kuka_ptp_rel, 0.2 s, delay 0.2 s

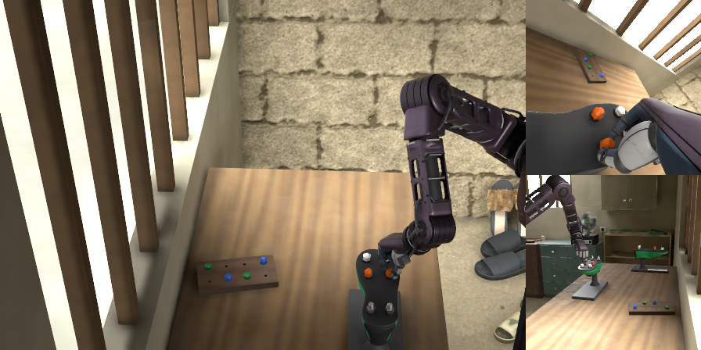R joints 131 7 -143 109 111 -76 160, 442 -120 169, 0 0 -100, 7 -100 0, 6, tips 14 27 105, 13 53 105, 6 37 53, -8 35 47, -18 35 43. Torso joints 632. Base. Camera 1427 904 1451, -44 -68 -59, -83 56 -3

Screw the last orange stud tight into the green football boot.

PTP_REL {A1 1.15, A2 6.79, A3 0.47, A4 8.86, A5 -17.55, A6 4.46, A7 -9.89}
GRIP(11.6)
SET_middle({middle_x 0.0, middle_y -0.5, middle_z 1.5})
SET_ring({ring_x 0.1, ring_y 0.2, ring_z 1.2})
SET_little({little_x -0.1, little_y 0.0, little_z 1.0})
